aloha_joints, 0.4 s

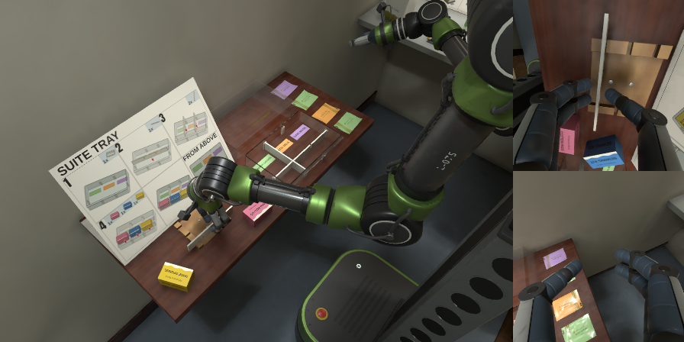R joints 30 -15 116 52 -69 55, 508 -354 221, 72 -26 -64, -34 -94 0, 44, tips 0 -31 145, 12 30 147, -12 30 147. L joints 23 -2 88 15 -55 152, 463 362 41, -11 0 -99, 99 0 -11, 17, tips 0 17 145, 12 -17 146, -12 -16 146. Torso joints 817. Base. Camera 56 664 895, 40 -47 -79, -74 -67 2
[0.398, -0.036, 1.538, 0.264, -0.961, 2.655, 0.13, 0.000, 0.017, 0.145, 0.012, -0.017, 0.146, -0.012, -0.016, 0.146, 0.529, -0.269, 2.031, 0.915, -1.202, 0.961, 0.35, 0.000, -0.031, 0.145, 0.012, 0.030, 0.147, -0.012, 0.030, 0.147, 0.817, 0.000, 0.000, 0.000]

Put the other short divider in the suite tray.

[0.398, -0.035, 1.522, 0.268, -0.945, 2.650, 0.13, 0.000, 0.016, 0.145, 0.012, -0.015, 0.146, -0.012, -0.015, 0.146, 0.529, -0.269, 2.031, 0.915, -1.202, 0.961, 0.34, 0.000, -0.031, 0.145, 0.012, 0.030, 0.147, -0.012, 0.029, 0.147, 0.817, 0.000, 0.000, 0.000]
